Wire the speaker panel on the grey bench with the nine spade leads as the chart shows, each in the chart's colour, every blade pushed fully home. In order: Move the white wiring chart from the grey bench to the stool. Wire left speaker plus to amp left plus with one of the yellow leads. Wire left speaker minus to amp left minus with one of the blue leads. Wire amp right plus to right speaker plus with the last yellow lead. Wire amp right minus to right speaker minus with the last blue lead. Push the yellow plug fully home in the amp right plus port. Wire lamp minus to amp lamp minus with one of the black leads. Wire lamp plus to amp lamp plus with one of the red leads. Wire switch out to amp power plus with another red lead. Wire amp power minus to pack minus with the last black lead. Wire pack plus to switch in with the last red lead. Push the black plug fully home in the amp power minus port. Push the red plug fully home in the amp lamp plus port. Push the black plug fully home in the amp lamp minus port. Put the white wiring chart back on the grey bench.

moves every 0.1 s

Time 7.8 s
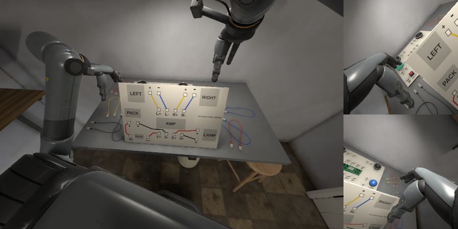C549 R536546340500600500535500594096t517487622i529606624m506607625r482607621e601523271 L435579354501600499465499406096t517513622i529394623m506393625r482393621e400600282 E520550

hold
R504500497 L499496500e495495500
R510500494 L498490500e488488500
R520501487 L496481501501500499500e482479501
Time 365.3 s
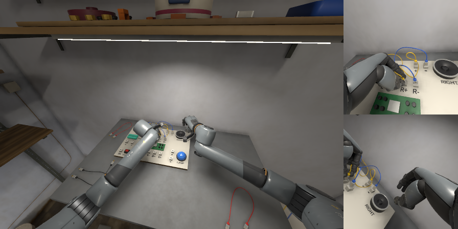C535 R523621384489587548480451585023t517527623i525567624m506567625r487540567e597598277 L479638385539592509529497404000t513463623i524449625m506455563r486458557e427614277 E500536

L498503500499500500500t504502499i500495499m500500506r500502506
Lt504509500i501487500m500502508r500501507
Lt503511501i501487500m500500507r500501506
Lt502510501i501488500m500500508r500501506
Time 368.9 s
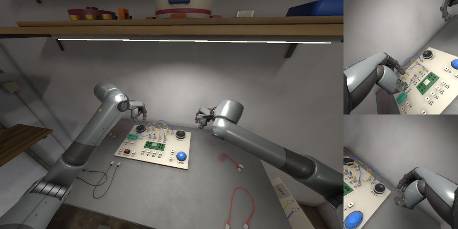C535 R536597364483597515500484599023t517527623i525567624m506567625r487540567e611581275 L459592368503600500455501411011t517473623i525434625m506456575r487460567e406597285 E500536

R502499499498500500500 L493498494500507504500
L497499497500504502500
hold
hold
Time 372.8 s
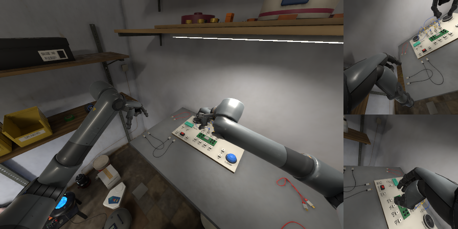C535 R536597364483598514500486599023t517527623i525567624m506567625r487540567e611580276 L456592366500600501450500414071t517513622i529394623m506456575r487460567e405596285 E500536

R503501502 L502501502500501500500
hold
hold
hold
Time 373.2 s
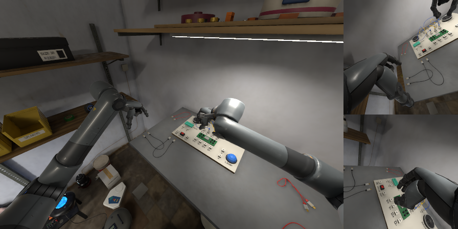C535 R537597364483598514500486599023t517527623i525567624m506567625r487540567e610580275 L457592366500600500449500414071t517513622i529394623m506456575r487460567e404596284 E500536

hold
hold
hold
hold
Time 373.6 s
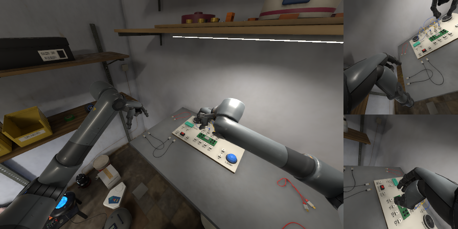C535 R537597364483598514500486599023t517527623i525567624m506567625r487540567e611580275 L457592366500600501449500414071t517513622i529394623m506456575r487460567e405596284 E500536

hold
hold
hold
hold
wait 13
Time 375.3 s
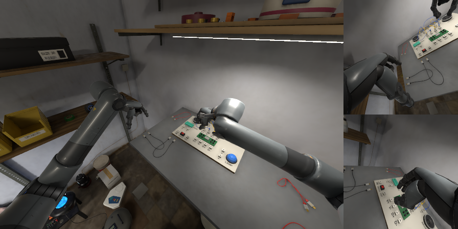C535 R537597364483598514500486599023t517527623i525567624m506567625r487540567e611580275 L457592366500600501449500414071t517513622i529394623m506456575r487460567e404596284 E500536

L500505504t500489502i499509502
L500512510t500484501i499514501
L499521518t500483496i499515499
L499530525t500486490i499511494
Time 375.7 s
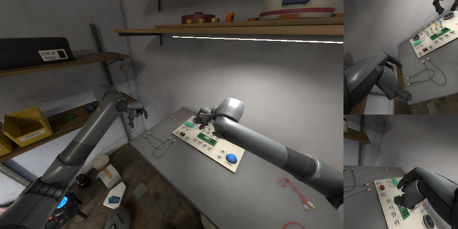C535 R537597364483598514500486599023t517527623i525567624m506567625r487540567e611580275 L457595369500600500449500414053t517500623i528406625m506456575r487460567e406597284 E500536

L499538531t500487486i499512487
L499544535t500489489i499511486
L499546537500501500500t500490494i499510491
L499545537t500491498i499510497
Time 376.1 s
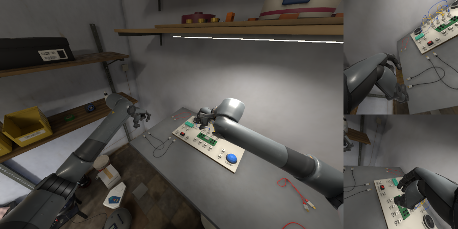C535 R537597364483598514500486599023t517527623i525567624m506567625r487540567e611580275 L456614385500600499448499414026t517482608i527424610m506456575r487460567e411598288 E500536

L499545536t500495499i500506499
L499545533i500506500
L499542526i500504500
L499539519t500499500
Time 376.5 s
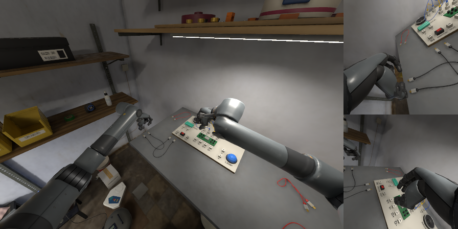C535 R537597364483598514500486599023t517527623i525567624m506567625r487540567e611580275 L456631398500600499448499414017t517477608i526431609m506456575r487460567e420596294 E500536

L500533511t500498500
L500526505t500501500i500502499
L500518502t500497499i500505498m500500499r500500499
L501512500t499500500i500501500m500499500r500499500
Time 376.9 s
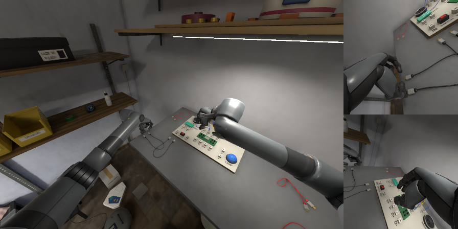C535 R537597364483598514500486599023t517527623i525567624m506567625r487540567e611580275 L456644402500600499448500414015t517476608i526434609m506456575r487460567e424596295 E500536

L501505500t500496499i500502499m500500499r500500499
Lt500499501i500497501m500500501r500500501
hold
hold
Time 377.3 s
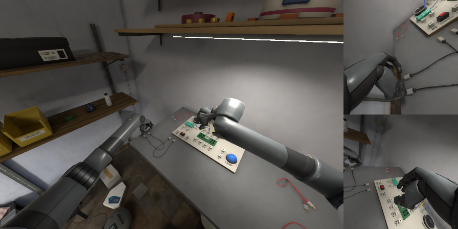C535 R537597364483598514500486599023t517527623i525567624m506567625r487540567e611580275 L456646402500600500448500414012t517473608i526434609m506456575r487460567e424597295 E500536

L500501500
L502503499
L503504499
L503505499
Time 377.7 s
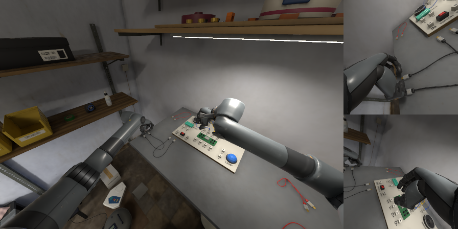C535 R537597364483598514500486599023t517527623i525567624m506567625r487540567e611580275 L457647402500600500448500414012t517474608i526434609m506456575r487460567e425597295 E500536

L503505499500501500500
L503505499
L503504500
L504504500
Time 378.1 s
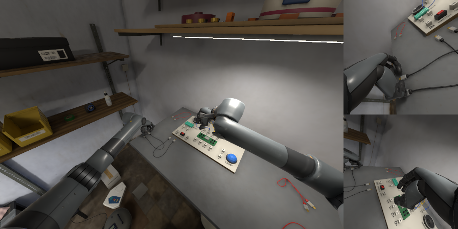C535 R537597364483598514500486599023t517527623i525567624m506567625r487540567e611580275 L458650402500600500448500415012t517474608i526434609m506456575r487460567e426597295 E500536

L503504499
L501505499
L500505500
L500500500
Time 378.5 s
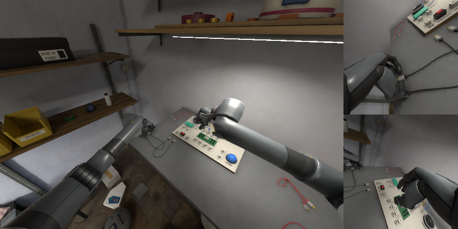C535 R537597364483598514500486599023t517527623i525567624m506567625r487540567e611580275 L459651402500600500448500415012t517474608i526434609m506456575r487460567e427597295 E500536

hold
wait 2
Lt500500499
hold
hold
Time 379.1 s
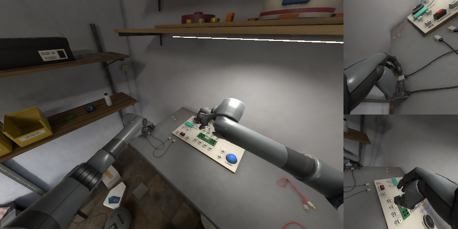C535 R537597364483598514500486599023t517527623i525567624m506567625r487540567e611580275 L459651402500600500448500415012t517474607i526434609m506456575r487460567e427598295 E500536

Lt500497500i500503500
Lt500496501i500505500
Li500505500
Lt500497500i500505500
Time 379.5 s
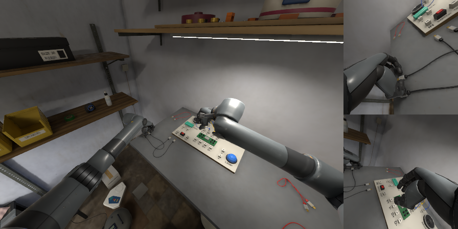C535 R537597364483598514500486599023t517527623i525567624m506567625r487540567e611580275 L459651402500600500448500415006t517470608i525439609m506456575r487460567e427598295 E500536

Li500505500
Lt500498500i500505500
Lt500498500i500505500
Lt500497500i500505500
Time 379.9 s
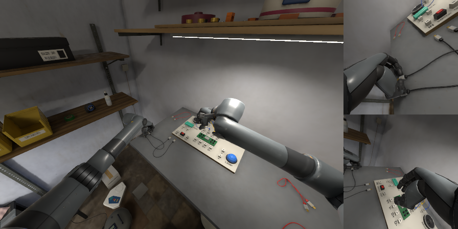C535 R537597364483598514500486599023t517527623i525567624m506567625r487540567e611580275 L459651402500600500448500415002t517468608i525444609m506456575r487460567e427598295 E500536

Lt500501500i500501500
Lt500498499i500502498m500500499r500500499
L500501499t501497498i500503497m500500497r500500497
L500502499
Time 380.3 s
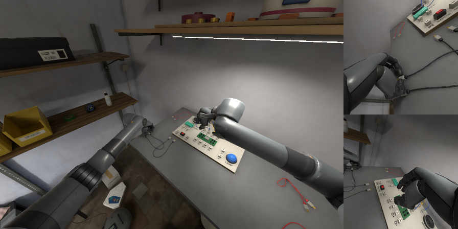C535 R537597364483598514500486599023t517527623i525567624m506567625r487540567e611580275 L459651402500600500448500415001t517468607i525445609m506456573r487460565e426598295 E500536

Lt501495498i500504498m500500497r500500497
L500502500m500500497r500500497
Lm500500497r500500497
Lm500500497r500500497
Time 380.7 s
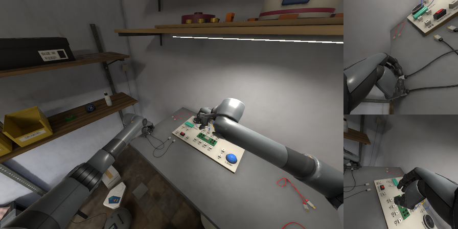C535 R537597364483598514500486599023t517527623i525567624m506567625r487540567e611580275 L459651402500600500448500415001t517468607i525445609m506456570r487460562e427598295 E500536

hold
Lm500500497r500499498
hold
hold
Rt500497500i500503500m500503500 L500499500t501496499m500500498r500499498
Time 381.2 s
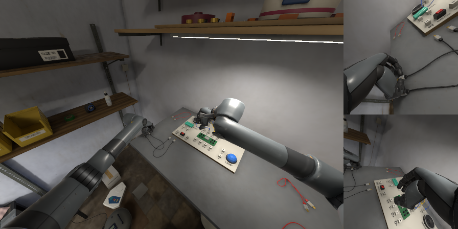C535 R537597364483598514500486599023t517527623i525567624m506567625r487540567e611580275 L459651402500600500448500415001t517468607i525445609m506456566r487459559e427598295 E500536

L500497500
Rm500502500 L500491499
L501485498501500500500
L503480495502500499500
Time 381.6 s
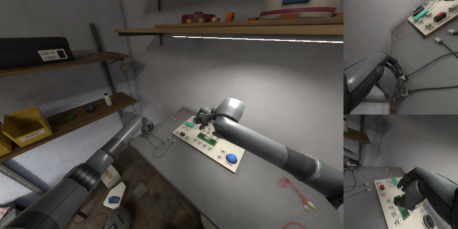C535 R537597364483598514500486599029t517524623i526570624m506570625r487540567e611580275 L459647401500600501448501415001t517467608i525445609m506456565r487458558e425598294 E500536

L505475491503499499500
L507471487504499498500
L508469483505499497500
L509468482506499497500
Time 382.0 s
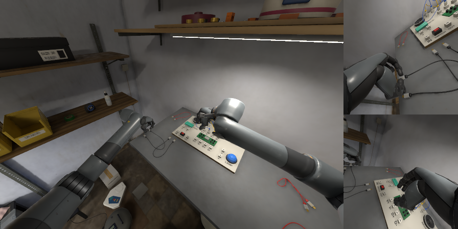C535 R537597364483598514500486599029t517524623i526570624m506570625r487540567e611580275 L462636396503600507449507414000t517467608i525445609m506456565r487458558e419602288 E500536

L510468481506499497500
L510468482506500497500
L510468482505500496500
L510468481505499496500
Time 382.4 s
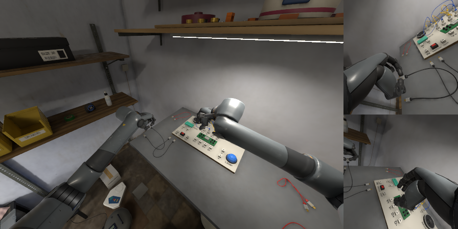C535 R537597364483598514500486599029t517524623i526570624m506570625r487540567e611580275 L466623389507599515450517415000t517467608i525445609m506456565r487458557e415606282 E500536

L510468481506499497500
L510467482506499497500
L510468483506499497500
L507467485506499497500
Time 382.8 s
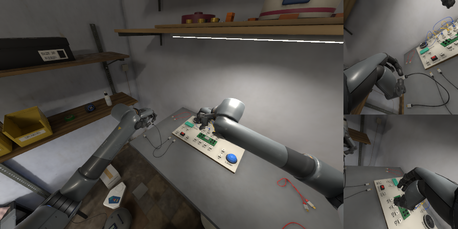C535 R537597364483598514500486599029t517524623i526570624m506570625r487540567e611580275 L471607380512596526453528416000t517467608i525445609m506456565r487458557e413608278 E500536

L505466487506499496500
L501465491507499496500
R499500500 L498464494508499496500
R495503500501500502500 L496462496508499495500
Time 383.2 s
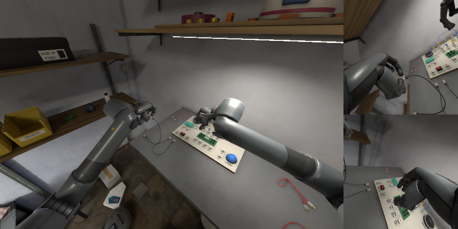C535 R537597364483598514500486599029t517524623i526570624m506570625r487540567e611580275 L472594377517592534456538419000t517467608i525445609m506456565r487458557e412608277 E500536

R489506501502499503500 L495462497508499495500
R480511503504499506500 L494462499508499496500
R471515504506499509500 L494462501508499496500
R464520505508498511500 L493462503508499496500
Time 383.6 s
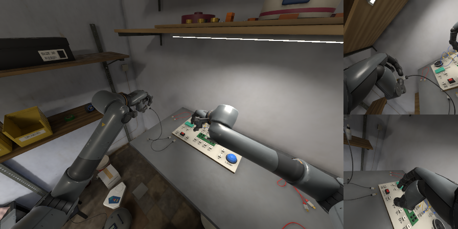C535 R530600365476595518500482598029t517524623i526570624m506570625r487540567e607587275 L470577376522586545460551423000t517467608i525445609m506456565r487458557e412606279 E500536

R459523506509498513500 L491461506507499496500
R457524506509498514500 L489460509506499497500
R456524506509498514500 L487459511505499497500
R456524506509498514500 L487459512504500498500
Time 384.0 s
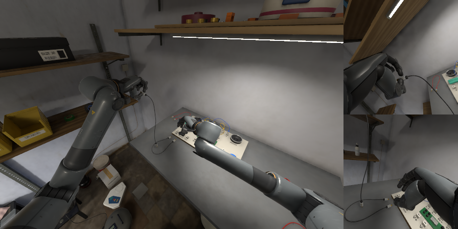C535 R510611368456585529502469595029t517524623i526570624m506570625r487540567e596602274 L465558380526580555465560429000t517467608i525445609m506456565r487458557e411601285 E500536

R457524506509498514500e466533490 L487460513504500498500
R461522506508498512500 L488464512504499498500
R468519505507499510500 L490470509504499498500
R477514503505499508500 L493478506
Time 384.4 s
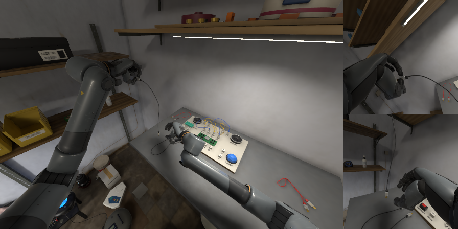C535 R493620371442572537506459591029t517524623i526570624m506570625r487540567e582614270 L460542385528576559467565432000t517467608i525445609m506456565r487458557e411592292 E500536

R485509502504499506500 L495486504502500499500
R493504501 L498492502
hold
hold
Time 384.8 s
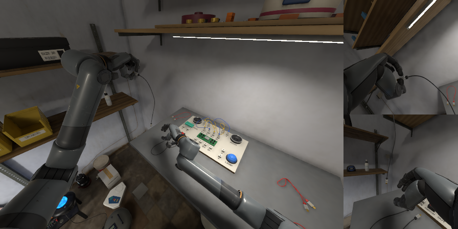C535 R488622372438568539507456589029t517524623i526570624m506570625r487540567e577618267 L459538387529575560467567433000t517467608i525445609m506456565r487458557e411590293 E500536

hold
hold
hold
hold
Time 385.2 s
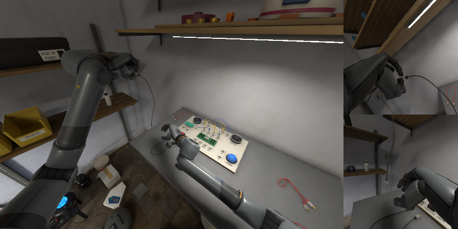C535 R488622372438568539507456589029t517524623i526570624m506570625r487540567e577618267 L459538387529575560467567433000t517467608i525445609m506456565r487458557e411590293 E500536

hold
hold
hold
hold
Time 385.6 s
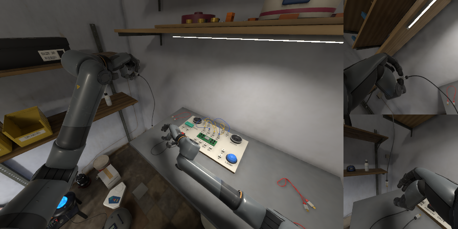C535 R488622372438568539507456589029t517524623i526570624m506570625r487540567e577618267 L459538387529575560467567433000t517467608i525445609m506456565r487458557e411590293 E500536

hold
hold
hold
hold
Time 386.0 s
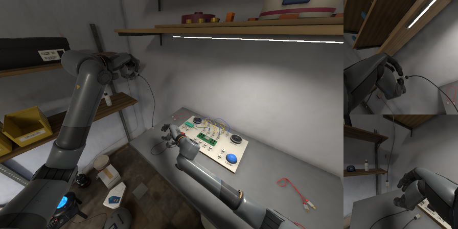C535 R488622372438568539507456589029t517524623i526570624m506570625r487540567e577618267 L459538387529575560467567433000t517467608i525445609m506456565r487458557e411590293 E500536

hold
hold
hold
hold
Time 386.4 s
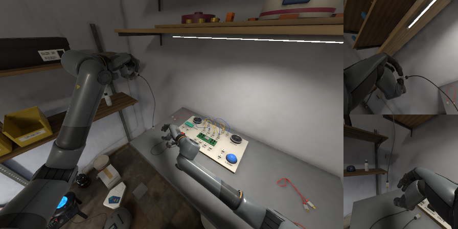C535 R488622372438568539507456589029t517524623i526570624m506570625r487540567e577618267 L459538387529575560467567433000t517467608i525445609m506456565r487458557e411590293 E500536

hold
hold
hold
hold
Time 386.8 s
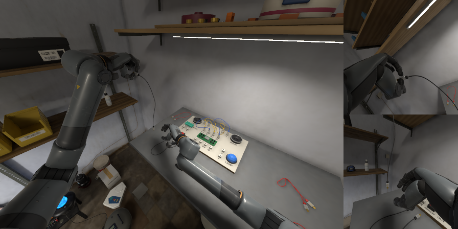C535 R488622372438568539507456589029t517524623i526570624m506570625r487540567e577618267 L459538387529575560467567433000t517467608i525445609m506456565r487458557e411590293 E500536

hold
hold
hold
hold
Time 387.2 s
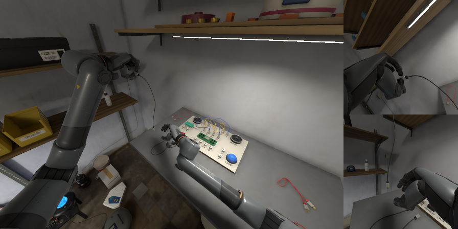C535 R488622372438568539507456589029t517524623i526570624m506570625r487540567e577618267 L459538387529575560467567433000t517467608i525445609m506456565r487458557e411590293 E500536

hold
hold
hold
hold
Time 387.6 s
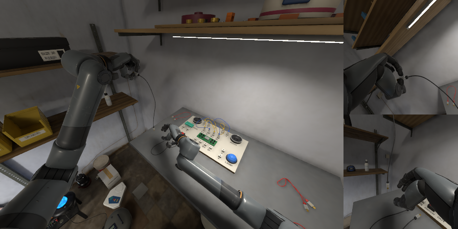C535 R488622372438568539507456589029t517524623i526570624m506570625r487540567e577618267 L459538387529575560467567433000t517467608i525445609m506456565r487458557e411590293 E500536

hold
hold
hold
hold
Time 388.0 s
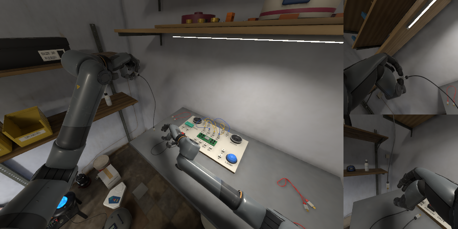C535 R488622372438568539507456589029t517524623i526570624m506570625r487540567e577618267 L459538387529575560467567433000t517467608i525445609m506456565r487458557e411590293 E500536

R499499502498502499500
R498499504495503498500
R497498508491506497500
R496498511487508495500
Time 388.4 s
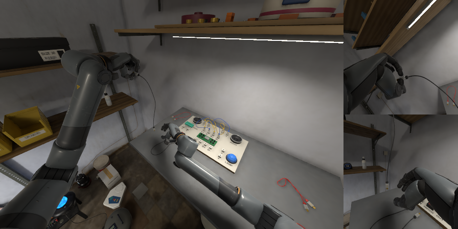C535 R488622374441572537511462592029t517524623i526570624m506570625r487540567e575616271 L459538387529575560467567433000t517467608i525445609m506456565r487458557e411590293 E500536

R495498514484510493500
R494497516482512492500e478482533
R493497516481512492500
R493497516482512493500
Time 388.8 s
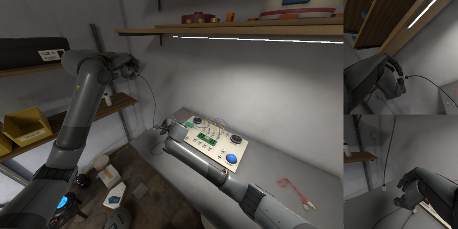C535 R486622380454585524524485596029t517524623i526570624m506570625r487540567e566609284 L459539387529575560467567433000t517467608i525445609m506456565r487458557e411590293 E500536

R491498513484511494500
R488498510487508494500e475477524
R485498505492505496500e485477521
R484498501496503498500e491480516
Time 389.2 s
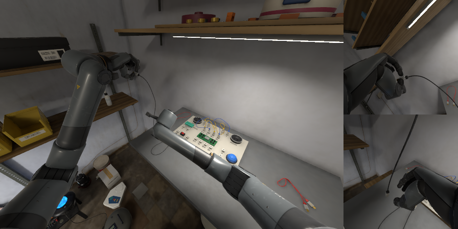C535 R481621384463592512535502593029t517524623i526570624m506570625r487540567e555600295 L459538387529575560467567433000t517467608i525445609m506456565r487458557e411590293 E500536

R484500499498502499500e494484512
R485500498e496486510
R489500498e499490507
R493499498e500493505
